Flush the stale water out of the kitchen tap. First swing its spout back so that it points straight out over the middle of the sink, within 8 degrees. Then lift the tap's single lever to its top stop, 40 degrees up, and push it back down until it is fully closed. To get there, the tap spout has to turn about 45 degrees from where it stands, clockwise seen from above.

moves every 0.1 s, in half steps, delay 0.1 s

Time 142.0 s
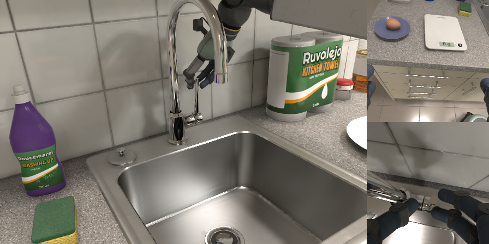C524 R506554432463584540574500568024t500479645i512522646m488518646e543505387 L456547207469563571588490547126t500575645i512426647m488426647e499511169

R597476433492518494500t500494500i500505500m500503500
R604484429494518493500t500484500i500515500m500506499
R604486431495518495500t500493500i500507500m500500499
R598486437495516495500t500483500i500517500m500513500
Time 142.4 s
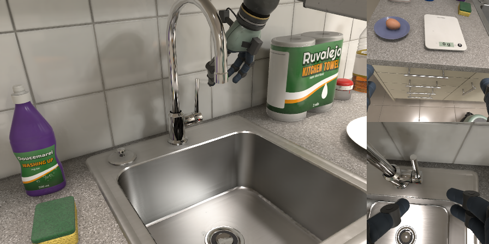C524 R522550422470586540580501559051t500467646i512533647m488536647e554501376 L456547207469563571588490547126t500575645i512426647m488426647e499511169

R586482442493514496500t500495500i500505500m500504500
R567482455495512495500t500486500i500514500m500514500
R548484468495510497500t500478500i500522500m500522500
R526490481t500472500i500525501m500525501
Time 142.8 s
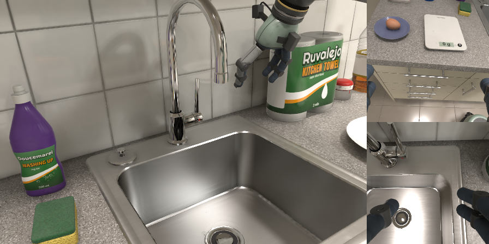C524 R538548411475588540585500552075t500454646i512545647m488545647e565498366 L456547207469563571588490547126t500575645i512426647m488426647e499511169

Rt500479499i500517500m500517500
R503496497t500490499i500511499m500511499
R500498500m500505499
Rt500499500
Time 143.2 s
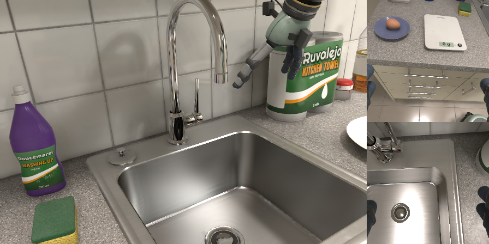C524 R541546409477589539587501550126t500426646i512571647m488571647e567497364 L456547207469563571588490547126t500575645i512426647m488426647e499511169

hold
hold
hold
R498500499
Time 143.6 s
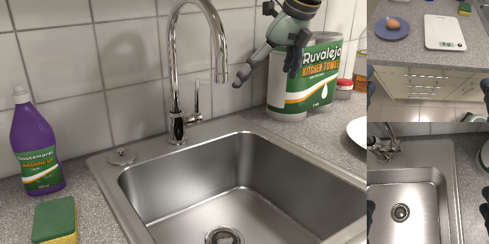C524 R541546409477589539587500550126t500424646i512574647m488574647e567497364 L456547207469563571588490547126t500575645i512426647m488426647e499511169

hold
hold
hold
hold
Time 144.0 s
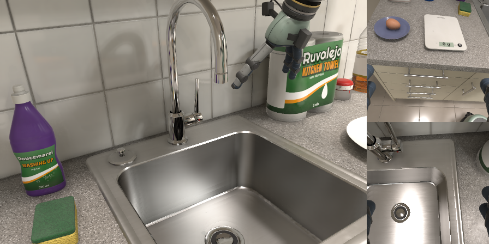C524 R541547409477589539587500550126t500424646i512574647m488574647e567497364 L456547207469563571588490547126t500575645i512426647m488426647e499511169

hold
hold
hold
hold
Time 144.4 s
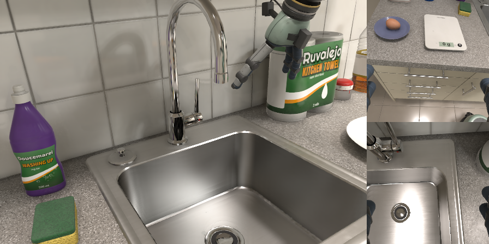C524 R541547409477589539587500550126t500424646i512574647m488574647e567497364 L456547207469563571588490547126t500575645i512426647m488426647e499511169

hold
hold
hold
hold
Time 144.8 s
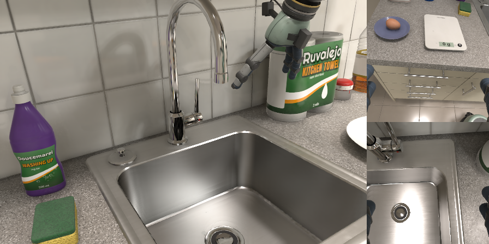C524 R541547409477589539587500550126t500424646i512574647m488574647e567497364 L456547207469563571588490547126t500575645i512426647m488426647e499511169

hold
hold
hold
hold
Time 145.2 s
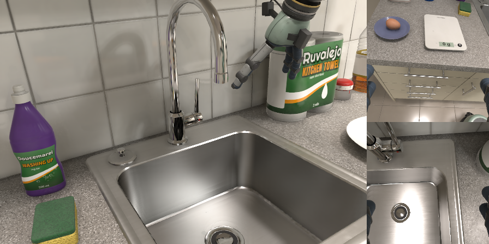C524 R541547409477589539587500550126t500424646i512574647m488574647e567497364 L456547207469563571588490547126t500575645i512426647m488426647e499511169

done
